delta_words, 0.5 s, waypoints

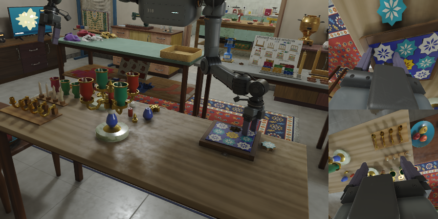R -549 248 1255, -13 95 -28, -86 3 51, 94. L 426 563 1029, 0 100 0, -75 0 -66, 62. Base. Camera 605, 2 42 91, 100 -6 0

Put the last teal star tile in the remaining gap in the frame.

R right 0 L right 42 up 12 near 46 cw 3 open 7 B500500500
